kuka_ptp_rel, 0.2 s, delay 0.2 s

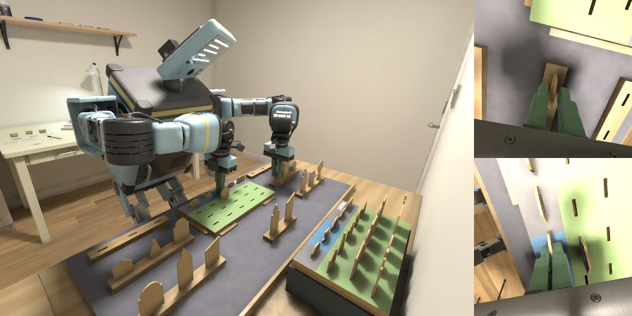R joints 127 13 -96 115 94 -83 11, 370 11 53, 0 0 -100, 100 1 0, 2. L joints 126 52 -95 116 92 -87 -26, 464 233 58, 0 0 -100, -100 -1 0, 14. Torso joints 352. Base. Camera 885 -500 444, -61 71 -36, 75 66 3

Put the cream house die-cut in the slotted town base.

R: PTP_REL {A1 -0.15, A2 0.01, A3 -0.14, A4 0.02, A5 -0.21, A6 0.10, A7 0.03}
R: GRIP(0.0)
L: GRIP(0.0)
